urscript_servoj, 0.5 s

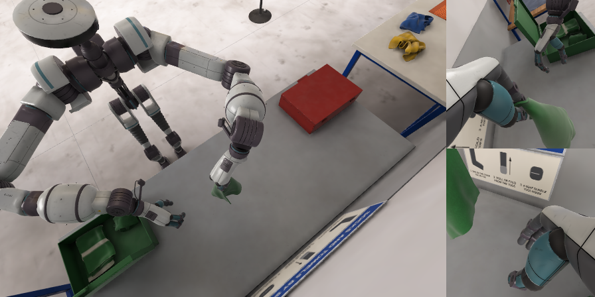R joints 112 53 -106 109 66 -36 68, 733 -104 1009, -7 42 -91, 99 16 0, 59, tips 21 18 153, 30 97 155, 6 97 155. L joints 99 35 -54 79 93 -87 -31, 807 138 1207, -1 4 -100, -30 95 4, 0, tips 19 -47 154, 30 -63 155, 6 -61 154. Torso joints 499. Base. Camera 1030 35 1988, -38 20 -90, 59 80 -7
servoj([1.9631, 0.9185, -1.8453, 1.8989, 1.1452, -0.6292, 1.1894]) # right
rq_move(129) # right
set_thumb([0.021, 0.018, 0.153]) # right
set_index([0.030, 0.097, 0.155]) # right
set_middle([0.006, 0.097, 0.155]) # right
servoj([1.7277, 0.6113, -0.9442, 1.3854, 1.6199, -1.5190, -0.5393]) # left
rq_move(255) # left
set_thumb([0.019, -0.047, 0.154]) # left
set_index([0.030, -0.063, 0.155]) # left
set_middle([0.006, -0.061, 0.154]) # left
set_torso([0.499])
set_base([0.000, 0.000, 0.0000])

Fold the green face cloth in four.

servoj([1.9609, 0.8558, -1.8377, 1.8494, 1.3142, -0.5379, 1.0803]) # right
rq_move(128) # right
set_index([0.030, 0.098, 0.155]) # right
servoj([1.7182, 0.6362, -0.9228, 1.3750, 1.6830, -1.5793, -0.6808]) # left
set_thumb([0.025, -0.082, 0.139]) # left
set_index([0.028, -0.039, 0.144]) # left
set_middle([0.007, -0.053, 0.149]) # left
set_base([0.000, 0.000, 0.0001])
